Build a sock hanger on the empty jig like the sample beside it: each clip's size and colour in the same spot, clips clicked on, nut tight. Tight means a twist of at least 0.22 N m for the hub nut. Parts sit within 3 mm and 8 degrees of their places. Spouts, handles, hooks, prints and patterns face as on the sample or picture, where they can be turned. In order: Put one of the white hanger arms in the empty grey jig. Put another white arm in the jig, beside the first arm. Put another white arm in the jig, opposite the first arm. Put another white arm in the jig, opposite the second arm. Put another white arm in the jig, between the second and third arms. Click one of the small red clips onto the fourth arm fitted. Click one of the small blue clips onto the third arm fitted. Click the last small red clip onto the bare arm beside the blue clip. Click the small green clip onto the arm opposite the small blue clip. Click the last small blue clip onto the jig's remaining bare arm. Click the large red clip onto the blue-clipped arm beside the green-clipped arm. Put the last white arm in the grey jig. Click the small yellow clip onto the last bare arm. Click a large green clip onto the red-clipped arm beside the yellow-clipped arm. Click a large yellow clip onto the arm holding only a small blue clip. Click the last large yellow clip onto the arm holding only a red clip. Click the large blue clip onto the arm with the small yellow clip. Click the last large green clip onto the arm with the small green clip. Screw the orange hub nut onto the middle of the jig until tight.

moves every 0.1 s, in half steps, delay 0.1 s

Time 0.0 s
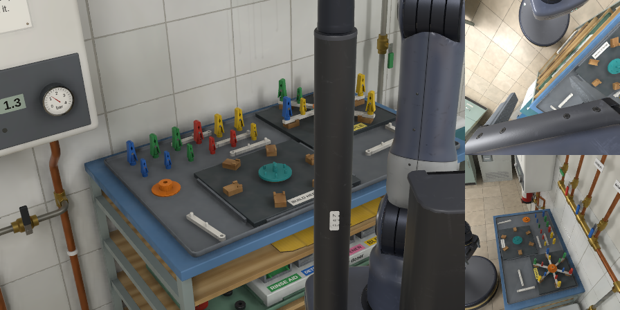C528 R605626545500600500400500503110e569563469

hold
B501500504
B502500514
B504501528
B506501542
B508502554
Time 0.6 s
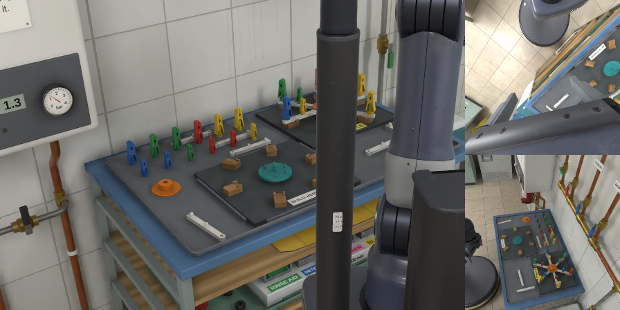C528 R597626549500600500400500495110e568563470

B510502562
B511502568
B511502572
B511502574
B510502570
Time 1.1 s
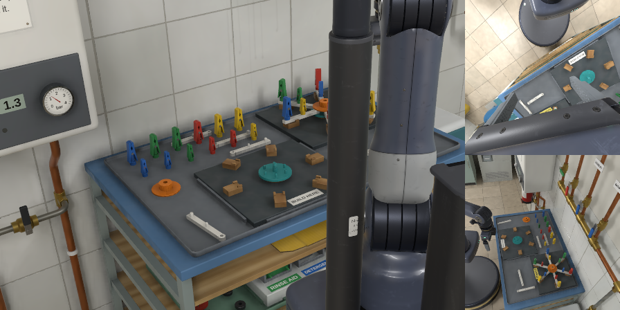C528 R569626560500600500405500470110e562563475

B510502565
B509502558
B507502549
B505501537
B504501524
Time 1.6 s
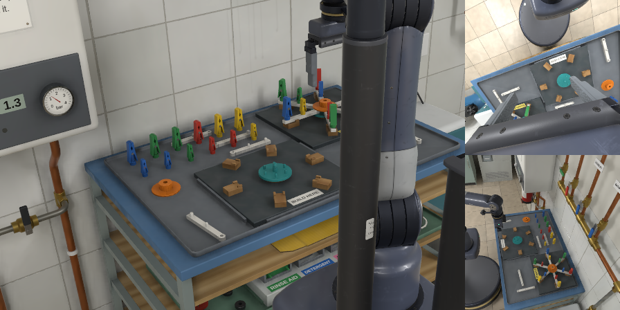C528 R546626562500600500413500451110e556563478

B502500509
hold
hold
hold
hold
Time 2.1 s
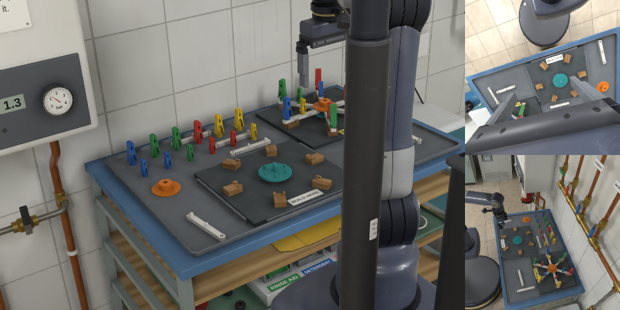C528 R545626562500600500414500449110e556563478

R489510492
R475522484500498500500
R460536474
R448548467500498500475
R434560459500496500500
R426566454500494500460
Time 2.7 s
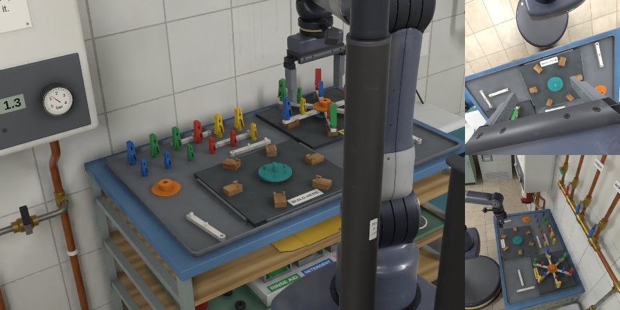C528 R535635556501600500415501448104e556563475

R423570451501494502460
R424570453499494503460
R423570451499492503460
R423570451498492501460
R421570452500494500464
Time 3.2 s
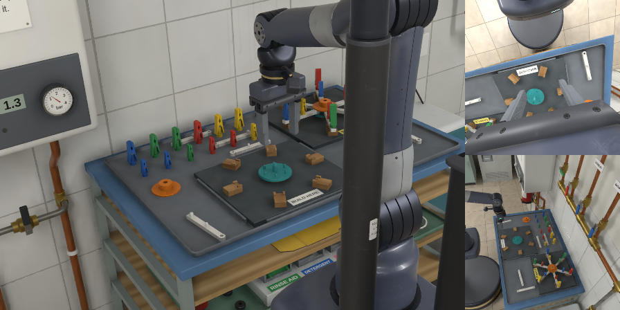C528 R513654543500600500418500442059e555563478

R422570454501494502500
R423570451499494503500
R424568453499494503500
R431562458498494501500
R438556461
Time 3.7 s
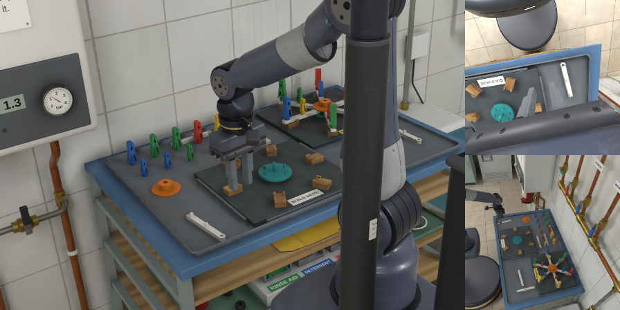C528 R492673530500600501422501438027e543564487

R449544469501498502500
R462534477501498502500
R480518488
hold
hold
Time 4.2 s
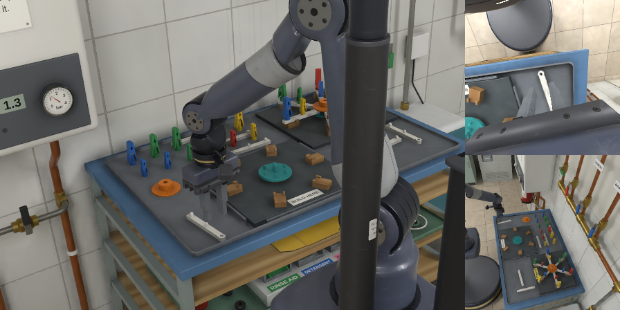C528 R481683523500600501423501436027e534566490

hold
hold
hold
R503498501
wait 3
R500518500
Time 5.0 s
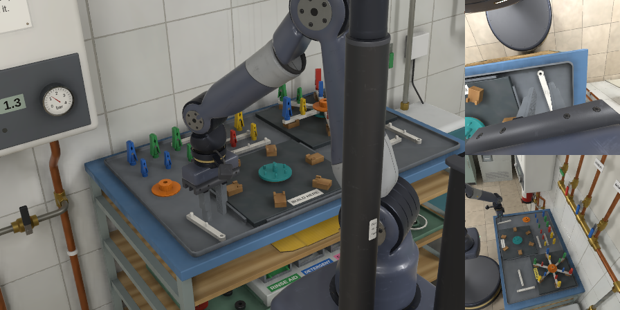C528 R482682524500600500423500437027e535566490

R500536500498498501500
R500542500
R502540499
R502532499
R502518499500500500472
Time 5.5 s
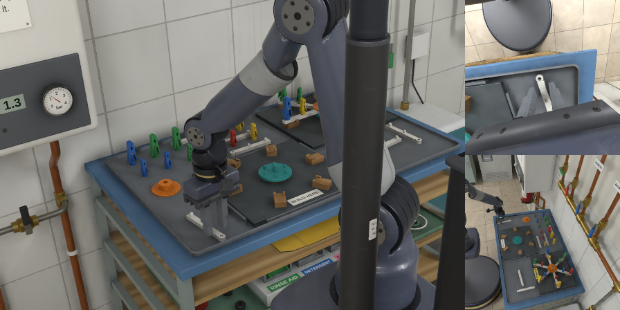C528 R481693524500600500423500436027e528569494

R500508500
R502504499
hold
R503502501
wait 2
R504482503
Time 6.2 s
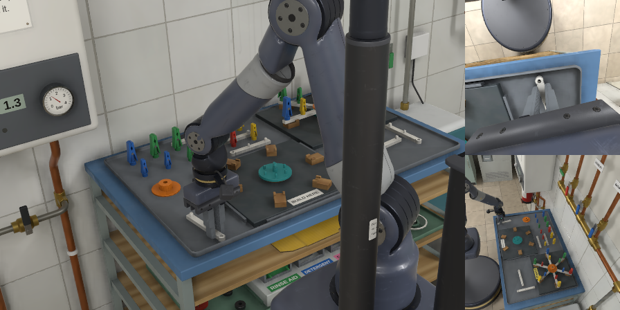C528 R481694523500600499423500436013e527570495

R506462510501498502500
R516456537501494502500
R529460569500488500500
R540472597499484498500
R546480612502480499500
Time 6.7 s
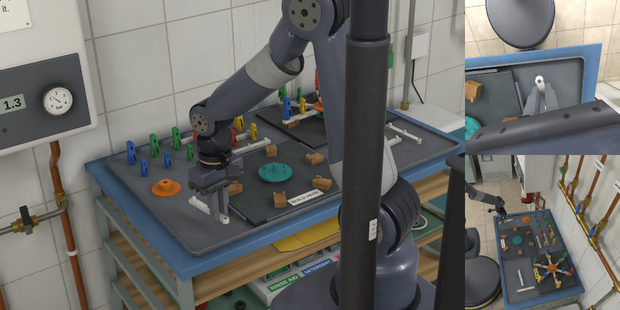C528 R486685534499600499428499431013e534568496

R550484619502476499500
R550486619502476499500
R549486617502478499500
R548486615502478499500
R543492602501482497500
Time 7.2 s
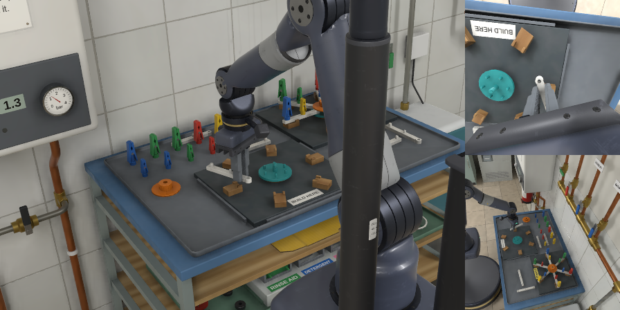C528 R499681566499600499443499418013e536572510

R537498587501486497500
R525512557502490499500
R513522532
R505518513
hold
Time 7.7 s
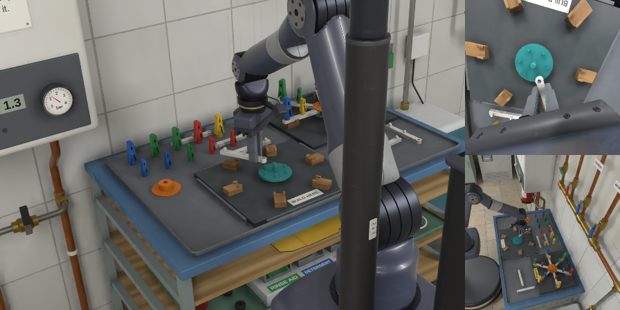C528 R506683583501600500452500412013e535576520

hold
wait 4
R501498497
hold
hold
hold
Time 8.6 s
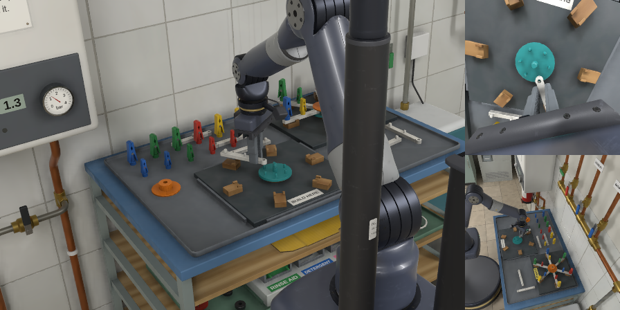C528 R506683583501600500452500412013e535576520

R502502499
R502506499
R503508498
R502510499
R502510499
R502510499498498501500
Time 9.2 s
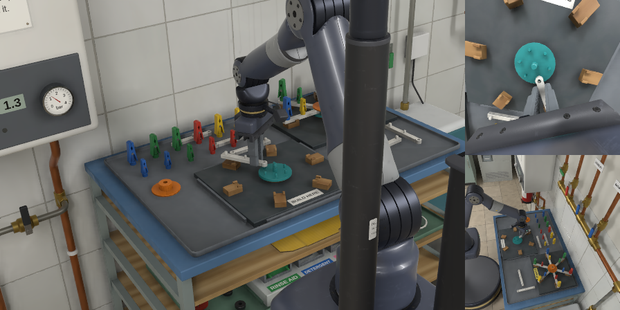C528 R506686583501600500452500412013e535577521

R502510499
hold
hold
R502500499500500500512
hold
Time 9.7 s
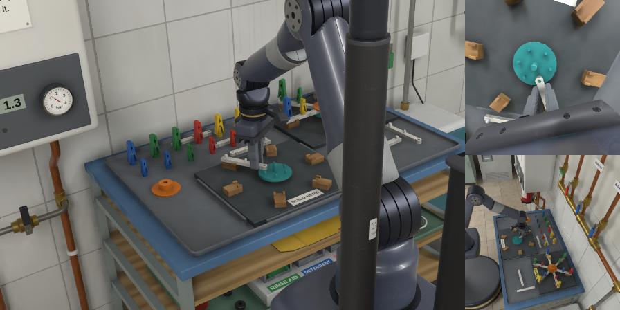C528 R506687583500600499452499412013e534578522

hold
hold
R500496500
R500478500501498502500
R498462505501490502500
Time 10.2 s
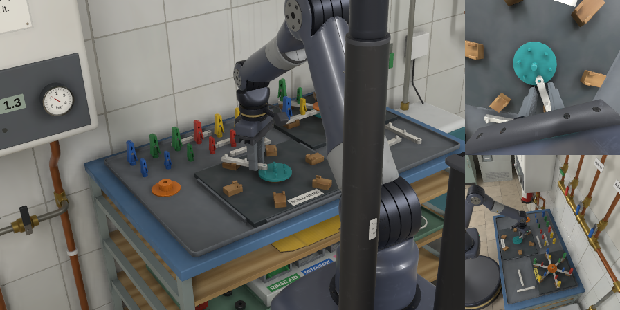C528 R506686583500600499453499412025e535577521

R491464533500466500500
R480476563500440500503
R475492575500426500500
R475504575500422500500
R475510575501422502500
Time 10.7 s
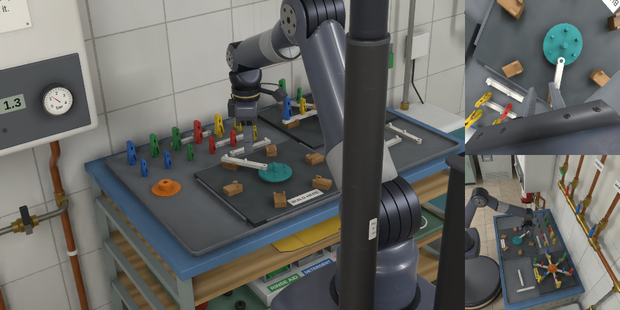C528 R501681598500600499504499400028e532584530

R476510577501424502500
R480508568503440501500
R483506555503454501500
R490502531501474502500
hold
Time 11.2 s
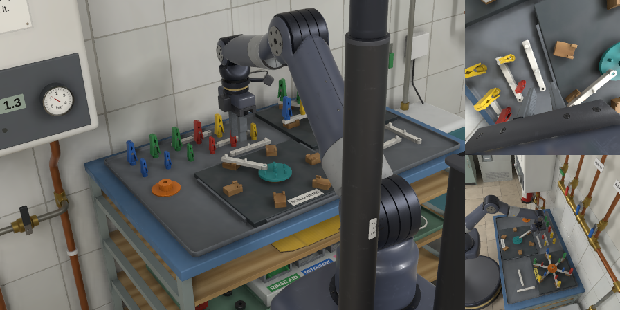C528 R495683614500600499552500415028e527596541

R502498499
hold
R502502499
R502516499502502499500
R502532499
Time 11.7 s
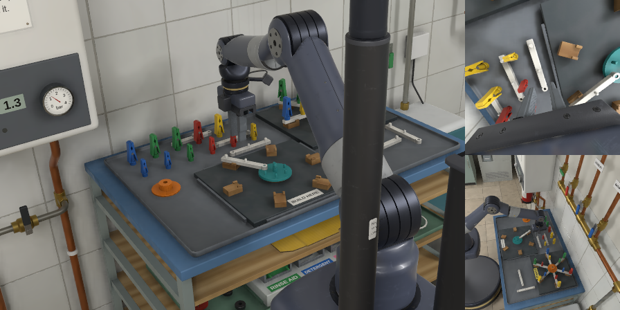C528 R496685615500600500552500414028e527596542

R501540497
R501540497
R501530497
R502518499500500500472
R502506499
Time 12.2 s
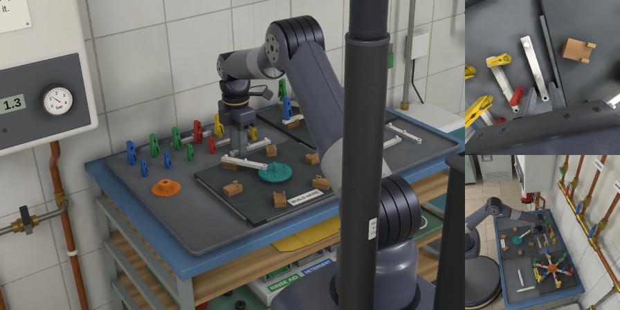C528 R495694614500600500551500414026e526599544

R502504499
hold
hold
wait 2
R503484498500498500500
R506466494500492500500
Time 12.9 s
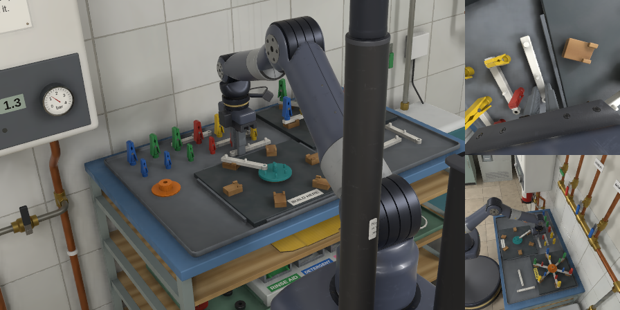C528 R495694615500600500552500414013e526599544

R518454479500472500500
R532454459500452500500
R542464447500440500500
R546476443500434500500
R548482442500432500500
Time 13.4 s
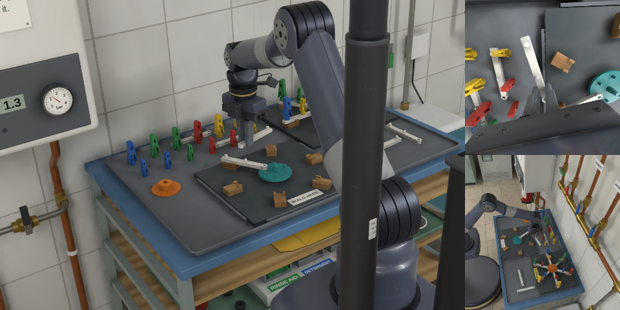C528 R503684605500600500580500440013e533586533

R549484443500432500500
R547488444499436498500
R543494446499444498500
R532508459500458500500
R520518478500476500500
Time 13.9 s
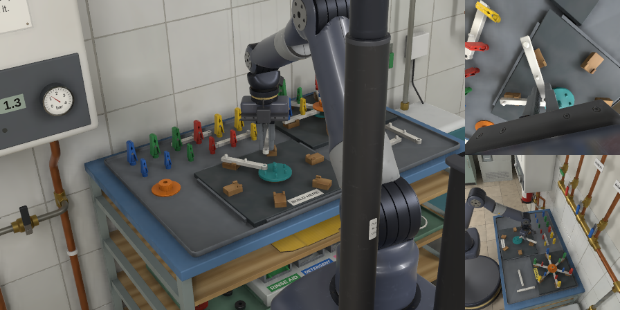C528 R515681591500600500600500494013e539577523

R509514491500490500500
R503506496
hold
hold
hold
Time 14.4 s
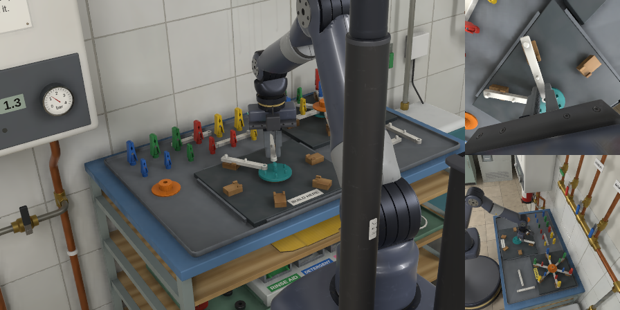C528 R516684589500600500600500501013e539577523

R500502500
R502506499
R502508499500498500500
R502510499
R502510499
R502510499
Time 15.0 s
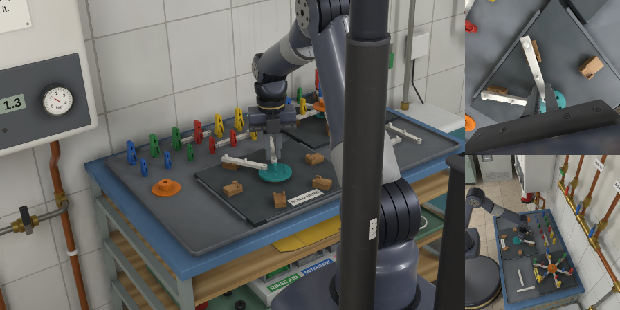C528 R516686589500600500600500502013e539578524

R502506499
hold
R500500500
hold
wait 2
R501500497500500500512
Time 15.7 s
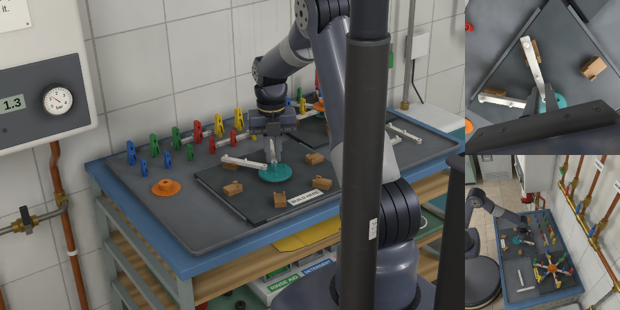C528 R516688589500600500600500502013e539578525

hold
hold
hold
R502496499
R503480501500502500500
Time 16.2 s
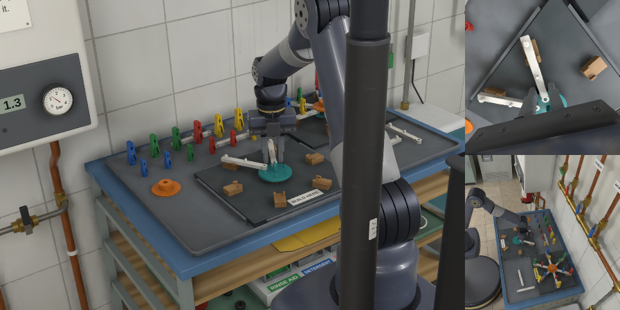C528 R516688589500600500600500502025e539578525

R508464502500506500500
R537462509500516500500
R571470518500526500503
R599484525500540500500
R614498528500550500500
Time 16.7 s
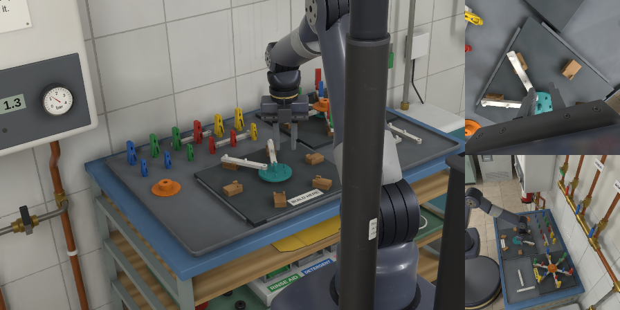C528 R530680593500600500598500482028e545576523

R622506531500556500500
R619508530500558500500
R619506530500558500500
R617506529499556498500
R612506529501550497500
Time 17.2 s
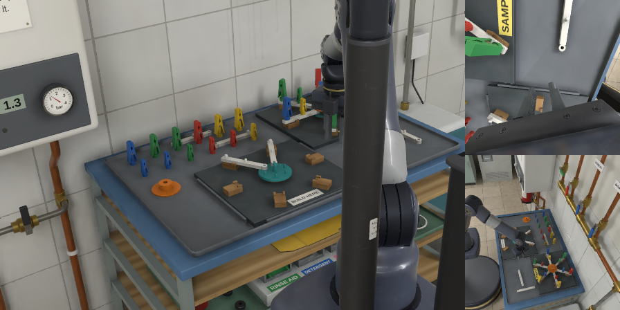C528 R563682601499600499575500434028e559579529

R599506525502538499500
R577504519500528500500
R558502514499518498500
R531500506501508497500
R510498501
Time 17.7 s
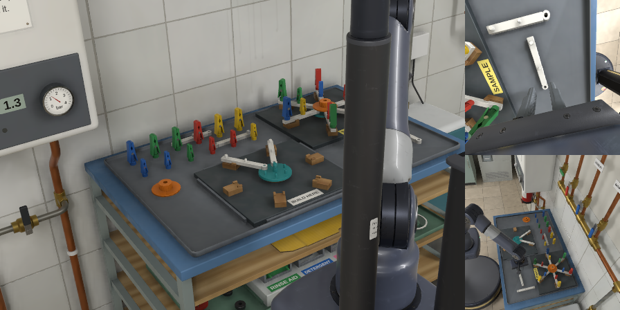C528 R582683606500600500557500418028e567583533

hold
R499500498500500500500
R499502498
R499516498
R499532498
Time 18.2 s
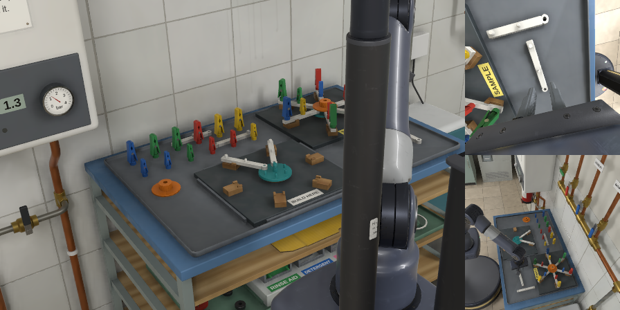C528 R582684606500600500557500418028e567584534

R499542498
R499540498
R500530500
R502520499500500500472
R501508497
